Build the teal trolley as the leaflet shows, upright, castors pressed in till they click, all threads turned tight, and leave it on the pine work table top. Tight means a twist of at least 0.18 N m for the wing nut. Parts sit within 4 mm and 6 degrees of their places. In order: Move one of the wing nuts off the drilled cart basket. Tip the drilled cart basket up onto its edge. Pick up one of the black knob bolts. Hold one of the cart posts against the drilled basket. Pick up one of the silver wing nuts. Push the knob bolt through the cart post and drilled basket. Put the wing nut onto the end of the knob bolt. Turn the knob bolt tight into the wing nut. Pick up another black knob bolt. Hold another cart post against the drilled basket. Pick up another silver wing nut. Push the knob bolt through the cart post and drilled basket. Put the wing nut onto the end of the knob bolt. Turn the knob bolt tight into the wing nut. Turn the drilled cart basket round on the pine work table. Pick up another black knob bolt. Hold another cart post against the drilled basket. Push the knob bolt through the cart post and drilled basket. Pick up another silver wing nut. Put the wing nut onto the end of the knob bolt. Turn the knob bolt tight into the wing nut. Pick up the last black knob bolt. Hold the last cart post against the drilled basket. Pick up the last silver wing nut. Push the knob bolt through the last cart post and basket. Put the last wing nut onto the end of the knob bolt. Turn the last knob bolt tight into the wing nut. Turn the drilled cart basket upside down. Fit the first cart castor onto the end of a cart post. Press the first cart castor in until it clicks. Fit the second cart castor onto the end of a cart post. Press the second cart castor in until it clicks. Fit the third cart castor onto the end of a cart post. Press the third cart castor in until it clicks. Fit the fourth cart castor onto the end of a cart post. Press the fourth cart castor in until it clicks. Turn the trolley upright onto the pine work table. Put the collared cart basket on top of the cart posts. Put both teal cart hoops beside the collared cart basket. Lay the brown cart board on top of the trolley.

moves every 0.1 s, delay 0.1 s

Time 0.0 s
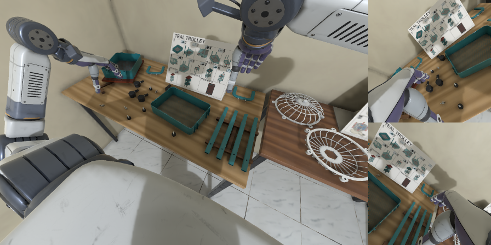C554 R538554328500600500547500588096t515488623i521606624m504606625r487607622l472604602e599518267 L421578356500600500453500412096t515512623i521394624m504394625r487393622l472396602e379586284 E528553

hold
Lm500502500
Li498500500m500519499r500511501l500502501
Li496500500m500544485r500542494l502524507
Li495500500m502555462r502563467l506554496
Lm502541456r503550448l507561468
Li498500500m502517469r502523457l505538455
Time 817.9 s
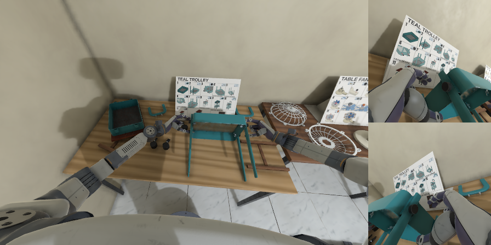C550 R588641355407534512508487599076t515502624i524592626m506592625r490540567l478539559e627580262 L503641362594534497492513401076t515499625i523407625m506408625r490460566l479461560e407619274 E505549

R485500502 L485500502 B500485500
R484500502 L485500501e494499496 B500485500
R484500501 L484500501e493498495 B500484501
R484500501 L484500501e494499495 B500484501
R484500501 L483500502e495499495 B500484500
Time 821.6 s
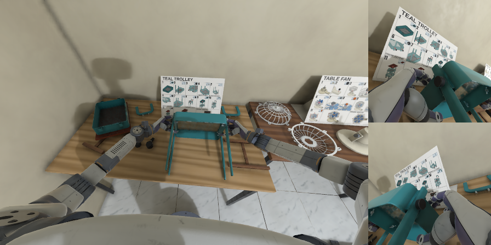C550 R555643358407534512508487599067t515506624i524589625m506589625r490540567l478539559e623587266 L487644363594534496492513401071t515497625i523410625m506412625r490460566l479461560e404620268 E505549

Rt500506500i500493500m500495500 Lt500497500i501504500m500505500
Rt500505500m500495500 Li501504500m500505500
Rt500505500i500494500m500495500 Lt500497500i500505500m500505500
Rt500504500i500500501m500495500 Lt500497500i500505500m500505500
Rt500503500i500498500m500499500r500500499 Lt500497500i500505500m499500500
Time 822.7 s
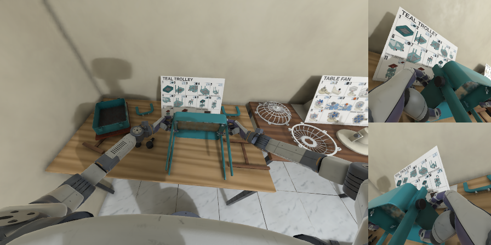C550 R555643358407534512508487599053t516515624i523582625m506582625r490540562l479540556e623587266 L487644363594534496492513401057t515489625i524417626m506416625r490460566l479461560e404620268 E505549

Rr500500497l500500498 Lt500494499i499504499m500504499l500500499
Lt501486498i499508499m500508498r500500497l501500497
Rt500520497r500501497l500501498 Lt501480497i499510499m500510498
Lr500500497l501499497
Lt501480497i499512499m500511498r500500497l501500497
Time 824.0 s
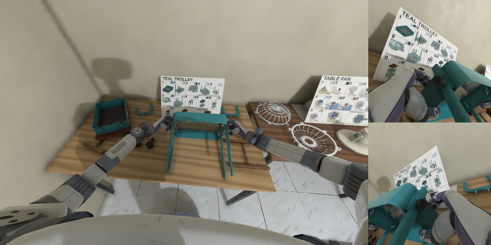C550 R555644358407534512508487599053t516514624i524582625m507582625r490542556l478542551e623587266 L487644363594534497493513401053t515486624i523419625m507418625r490459558l479460552e404620268 E505549

R500487500 L499487500
R500480499 L499480499r500498499l500499499
R500473498502499500500 L499473498502500500500
R500469497503499500500 L499469497503501500500
R499465494506499500500t505521497i499490499r500501500 L498464495506501499500t505479497i500510500e482486503
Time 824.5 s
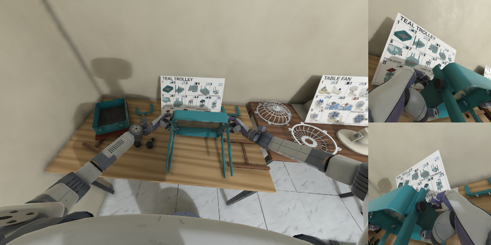C550 R555635357407534513508486599053t512514624i524581625m507582625r490542556l478542551e627582263 L487635363594534498493514401053t511487624i523419625m507418625r490457556l478458551e398616269 E505549

R499459491508500499500 L496459493508501499500e482486500
R498457489510500499500 L496456490510501499500
R498456488512499499500 L496455490511501499500t506479497i499510499m499511499
R498460488513499499500t506521496 L496460489513502499500
R498465489514499499500 L496464490514502499500
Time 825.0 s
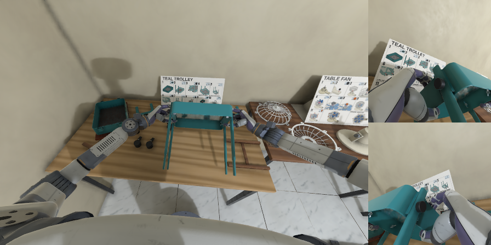C550 R554614353408533519508468594053t513514624i524581625m507582625r490543556l478542551e632578253 L486614359594532504493532405053t513487624i524419626m507418625r490457556l478458551e391611267 E505549

R498471489516499499500 L497471490516501499500
R498474490518499499500 L497474490517501499500
R498477490518499499500 L497477489518501498500
R497478489518499499500 L496477489518501498500
R498479489518500499500 L496479490518501498500
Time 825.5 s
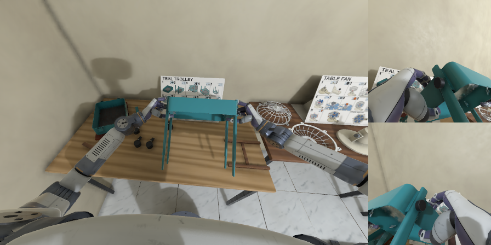C550 R552601348408528528507443582053t516514624i524581625m507582625r490543556l478542551e633580248 L484601354595528512493557418053t515487625i524419626m506419625r490457556l478458551e397619260 E505549

R498480490518500499500 L496480490518501499500e522515491
R498485491518499498500 L497484491518500499500e522514493
R498489492518499498500 L497488492518500498500e525514494
R499493493518499499500t501521497m499491499 L497494493517501498500
R499496494518499498500 L498496493518501499500
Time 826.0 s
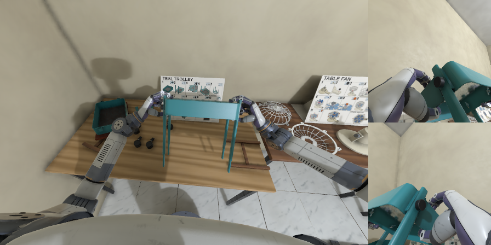C550 R551592344409520536505418558053t517513624i524581625m507581625r490543556l478542551e632584246 L483592350596520521496582443053t516487625i524420626m506420626r490457556l478458551e411628254 E505549

R499498494518500498500 L498497494518501499500t501478497m500509498
R499498494518500498500e495507506 L498497494518501498500
R499498493518499498500e494507508 L498497494518501498500
R499498494518499498500e494508507 L498498494518500499500
R499499494517500499500e493509507 L498498494517500499500t500478497i500509499
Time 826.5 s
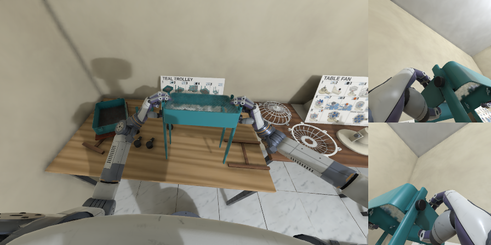C550 R550590341409508541502403523053t517512624i524580625m506580625r490543556l478542551e629590249 L482590347596508526498597477053t516488625i524420626m506420625r490457556l478458551e427633254 E505549

R499500495516499499500 L498500495516501499500
R500505496512499498500 L499505496512501500500
R500510497508500498500t499522497m500493499 L499509497508501500500
R500514498504500499500 L499513498505501500500t499478496
R500515499 L499514499
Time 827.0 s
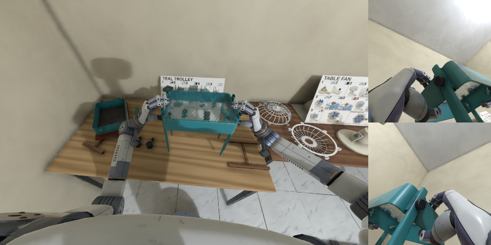C550 R549593339409500542500400500053t517512624i524580625m506580625r490543556l478542551e625595252 L481593345596500527500600500053t516488625i524420626m506420625r490457556l478458551e432634256 E505549

R500512499 L500512499
R500508499 L500507499
hold
hold
Lt498478497
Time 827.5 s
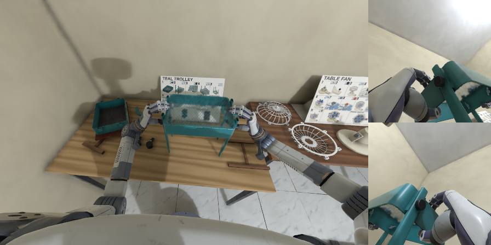C550 R549598339409499542501400500053t516512624i524580625m506580625r490543556l478542551e624597252 L481598345596499527501600500053t516488624i524420626m506420625r490457556l478458551e433634256 E505549

hold
R501499499
R501500499 L499500499
L499501499
R500502499501500499500 L499503500
R500503499t499522496 L499504500
R500503499 L499504500
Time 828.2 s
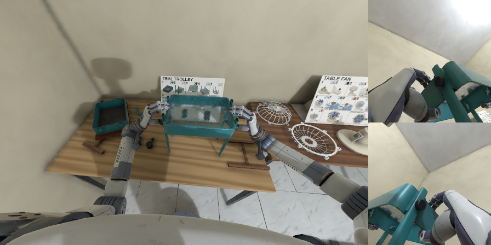C550 R549599339409499542500400499053t516512624i524580625m506580625r490543556l478542551e623597253 L481599345596500526500600500053t516488624i524420626m506420625r490457556l478458551e433634256 E505549

R501503499 L500503499
R501503499 L500503499
R500502499 L499503499
R500501499
L499500499
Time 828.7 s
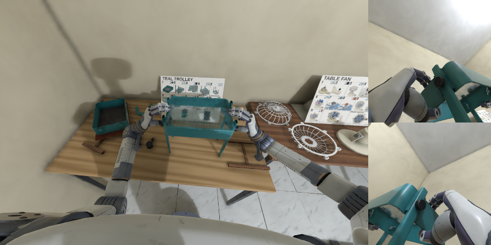C550 R549601339409499542501400499053t516513624i524580625m506580625r490543556l478542551e622598253 L482601345596499526501600500053t515488624i524420626m506420625r490457556l478458551e434634256 E505549

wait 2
R501501499t499511499i500495500m500496499 L499501500t499489499i500504500m500504499
Rt500499500i500499500m500499500 Lt500501500i500501500m500501500
Rt500498500i500502500m500502500 Lt500503500i500498500m500498500
Rt500496500i500504500m500504500 Lt500504500i500496500m500496500
R500501500t500491500i500510500m500510500r500499502l500499501 Lt500509500i500489500m500490500r500501502l500501501
Rt499488500i500512500m500511500r500500504l501498505 Lt500510500i500488500m500488500r500504503l501503503
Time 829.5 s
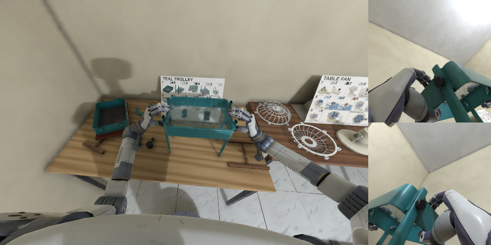C550 R550602339409500542500400499058t516510624i524583625m506583626r490543556l478542551e623598253 L481602345596500526500600500059t516491624i524417626m506417625r490457556l478458551e434634256 E505549

Rt499492500i500507500m500508500r500499504l500499504 Lt500507500i499492500m500492500r500501505l500501504
Rm500503500l501498504 Lr500501504l500501503
Rr500497504l500499504 Lr500499505l501501505
Rr500498504l501499504 Li500501500r500501505
Rr500499504l500501503 Ll501500504
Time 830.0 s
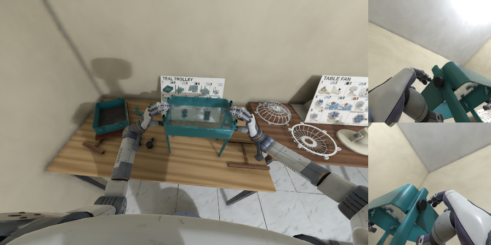C550 R550602339409500542500400499079t515500624i524593625m506594626r490541561l479539556e623598253 L481602345596500526500600501079t515500624i523406626m507406625r490459562l478461556e433634256 E505549

Rr500500502l500500502 Lr500500502l500500502
Rr500500502l500500501 Lr500500501
hold
hold
hold
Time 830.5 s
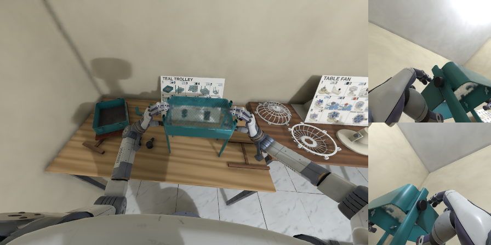C550 R550602339409500542500400499079t515500624i524593625m506594626r490540566l478539560e623598253 L481602345596500526500600500079t515500624i524407626m507406625r490460566l479461560e433634256 E505549

R501500499
R502500499 L498500499
R505500498 L494500498
R509500496 L490500497
R513500494 L486500496e490499497
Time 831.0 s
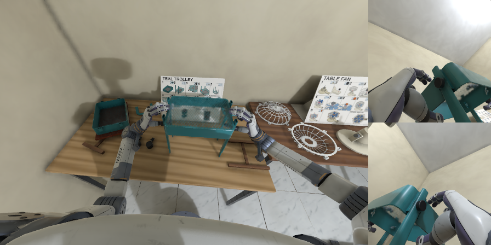C550 R551602338409500542500400499079t515500624i524593625m506594626r490540566l478539560e624597252 L480602344596500526500600501079t515500624i524407626m507406625r490460566l479461560e432634255 E505549

R517500492 L482500495e487499496
R521500490 L478500494e487499495
R524500488 L475500493e487499494
R522500490 L477500494e489499495
R517500493 L482500495e491499497
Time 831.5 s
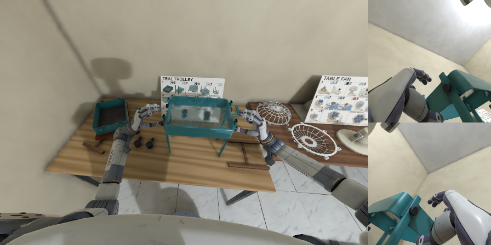C550 R561602334409500542500400499079t515500624i524593625m506594626r490540566l478539560e627594248 L470602342596500526500600500079t515500624i524407626m507406625r490460566l479461560e427634253 E505549

R509500496 L490500497e495499498
Le498499500
hold
R500500500
hold
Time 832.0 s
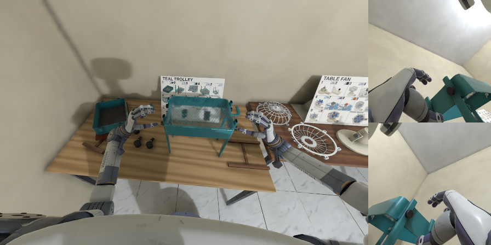C550 R565602332409500542500400499079t515500624i524593625m506594626r490540566l478539560e629592246 L465602340596500526500600501079t515500624i524407626m507406625r490460566l479461560e424633252 E505549

L499501500501500501500t500488500i500510500m500512500
L498503501501501503500
L497506501502501506500t499489500i500510500m500511500
L496510501503501510500t499497500i500503500
L494513501504501514500t500501500i500499500m500501500
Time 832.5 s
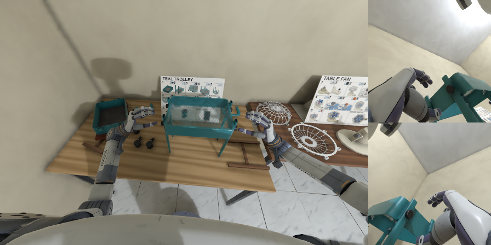C550 R566602332409500542500400499079t515500624i524593625m506594626r490540566l478539560e629592246 L464604340597506525493600503055t515488625i524418626m506419626r490460566l479461560e421632253 E505549

L493514501505502516500t500495499i500502499m500503499r500500499l500500499
L493514500506502517500t500498500m500500499r499500500l501500500
L493515501506502517500t500494499i500504499m500503499r500500499l500500499
L493515500506503516500t500501500i500500501m500499500r500500501l500500501
L494515500506503516500
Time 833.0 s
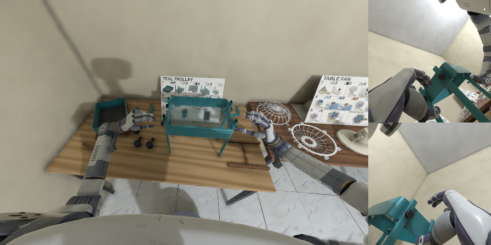C550 R566602332409500542500400499079t515500624i524593625m506594626r490540566l478539560e629592246 L460612341592529524467594512050t515485624i523420625m506421625r490460565l479461559e412629256 E505549

L494515501506502516500i500499500e481490506
L494515501506502516500
L493515500507503516500
L494515500507503517500
L494514501506502516500
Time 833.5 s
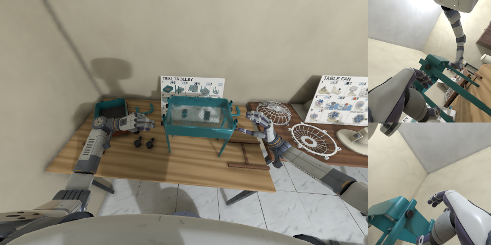C550 R566602332409500542500400499079t515500624i524593625m506594626r490540566l478539560e629592246 L456622341580555525440576526052t515486624i524420625m506420625r490460566l478461560e402622260 E505549

L494515500506503516500
L494516500507503516500
L495516500507503516500
L495515500507503516500
L495515500506504516500
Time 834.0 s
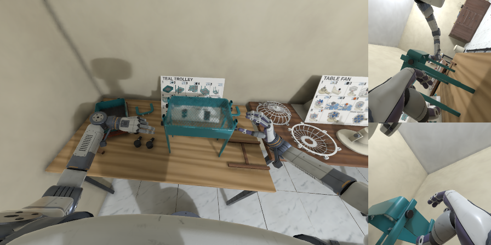C550 R566602332409500542500400499079t515500624i524593625m506594626r490540566l478539560e629592246 L453630341564572529424553537052t515487624i524419625m506420625r490460566l478461560e398619261 E505549

L494515501506504516500
L494516500506504515500
L495516500506504515500
L495516500506504515500
L495517500506504514500
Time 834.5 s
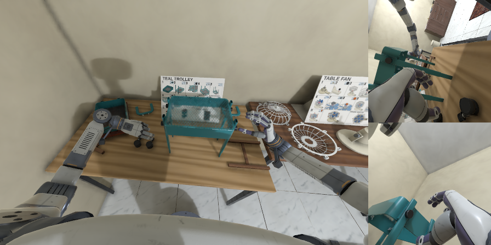C550 R566602332409500542500400499079t515500624i524593625m506594626r490540566l478539560e629592246 L449639342543584534415524548052t515487624i524419625m506420625r490460566l478461560e394615262 E505549

L495518500505503514500
L497518500504502511500
L498519500503502507500
L499517499
L499512500
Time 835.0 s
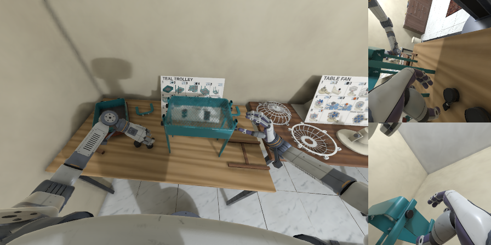C550 R566602332409500542500400499079t515500624i524593625m506594626r490540566l478539560e629592246 L446649342526588540415501553052t515487624i524419625m506420625r490460566l478461560e392614263 E505549

L500507500
hold
hold
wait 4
L499499500
hold
